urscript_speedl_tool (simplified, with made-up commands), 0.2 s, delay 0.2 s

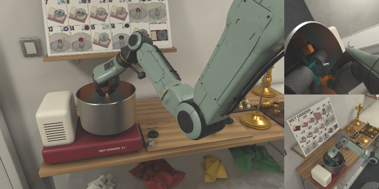R -158 363 786, -15 89 44, -96 -3 -27, 0, tips 15 42 147, 22 67 149, 8 54 76, -13 52 68. Base. Camera 562, -1 43 90, 100 3 0

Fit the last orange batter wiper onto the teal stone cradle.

speedl(in_tool([0.000, -0.005, -0.007, 0.09, -0.01, 0.31]), a=5)
rq_move(255)
set_thumb([0.000, 0.000, 0.000])
set_index([0.000, 0.000, 0.000])
set_middle([0.000, 0.000, 0.000])
set_ring([0.000, 0.000, 0.000])
set_base([0.000, 0.000, 0.00])
